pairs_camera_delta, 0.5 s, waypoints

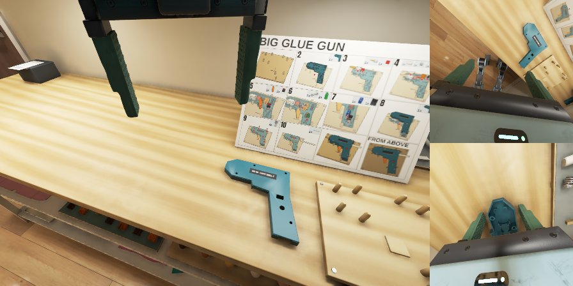R 599 140 355, 0 76 65, 42 -59 69, 72. L -28 -50 195, 0 75 66, 97 -15 17, 110. Base. Head -13 41. Camera 357, 0 -75 -66

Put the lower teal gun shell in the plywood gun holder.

R: position x=+0 y=-4 z=-3 rotation rx=+0.0 ry=-0.2 rz=-0.3 grip=-27 | L: position x=+0 y=+0 z=+0 | base forward=+0 left=+0 turn_left=+0.0 | head pan=+0.2 tilt=-0.1
